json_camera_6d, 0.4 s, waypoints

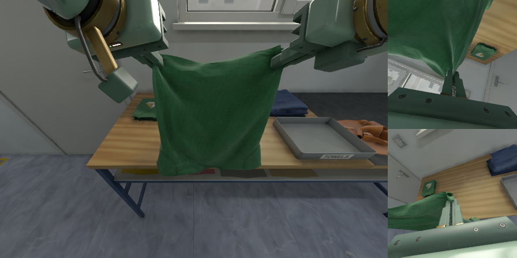R 172 -134 261, -19 -8 98, 98 7 20, 3. L -77 -135 259, 18 -9 98, -98 8 19, 3. Base. Head 0 42. Camera 490, 0 -74 -67
{"right": {"position": [0.172, -0.134, 0.261], "rotation": [0.085, -0.994, -0.067, 0.978, 0.070, 0.199], "gripper": 0.003}, "left": {"position": [-0.077, -0.135, 0.259], "rotation": [0.096, 0.993, 0.072, -0.979, 0.080, 0.190], "gripper": 0.003}, "base": [0.000, 0.000, 0.000], "head": [0.000, 0.734]}

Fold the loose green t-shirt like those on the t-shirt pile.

{"right": {"position": [0.172, -0.135, 0.263], "rotation": [0.085, -0.994, -0.064, 0.977, 0.071, 0.199], "gripper": 0.003}, "left": {"position": [-0.077, -0.136, 0.262], "rotation": [0.095, 0.993, 0.069, -0.978, 0.081, 0.190], "gripper": 0.001}, "base": [-0.028, -0.002, 0.000], "head": [0.000, 0.735]}
